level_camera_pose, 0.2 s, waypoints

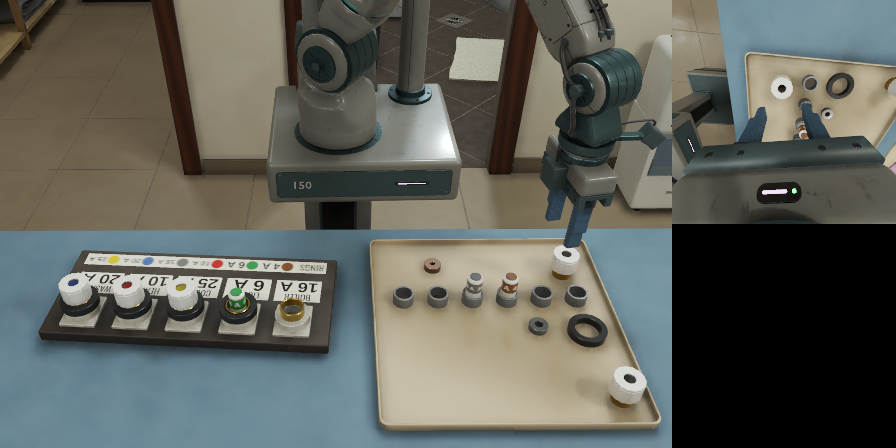R 315 605 724, 0 100 -1, 17 0 -98, 51. Base. Camera 710, -1 64 77, 100 1 0
R579651431500600499517500402051 B500500500

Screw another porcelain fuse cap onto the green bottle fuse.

R584656432501600499520499402051
